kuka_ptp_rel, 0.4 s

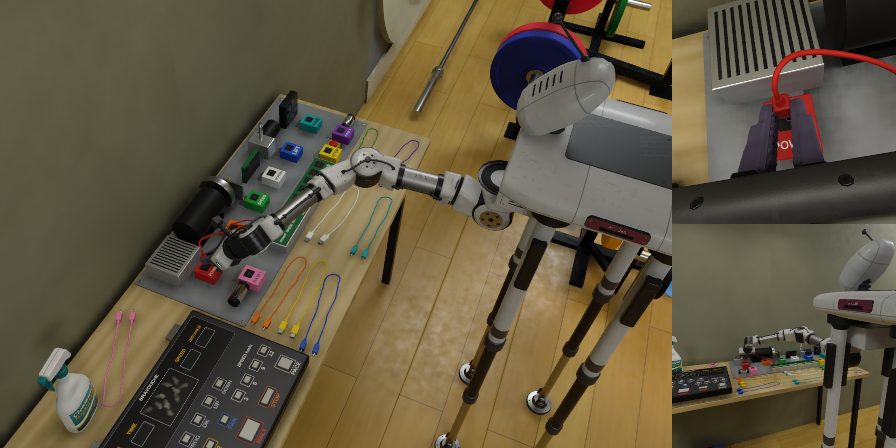R joints -3 98 -109 64 60 -62 81, 939 355 936, 71 1 -71, 1 -100 0, 13. Torso joints 647. Base. Camera 209 1309 2415, 23 -62 -75, -92 -39 4

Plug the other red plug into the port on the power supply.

PTP_REL {A1 -0.03, A2 -1.05, A3 -0.33, A4 0.09, A5 -1.16, A6 0.39, A7 0.87}
GRIP(0.0)
